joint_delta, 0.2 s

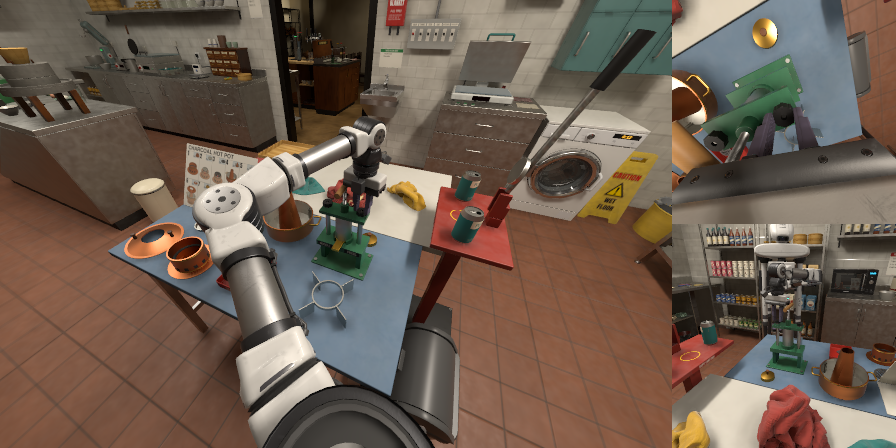R joints -44 103 85 85 77 96 -15, 804 -1 266, 0 0 -100, -47 -88 0, 27. Torso joints 595. Base. Head 7 41. Camera 254 10 675, 75 9 -66, 12 -99 0

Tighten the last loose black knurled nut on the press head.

R502487486499513513772490 B500500500
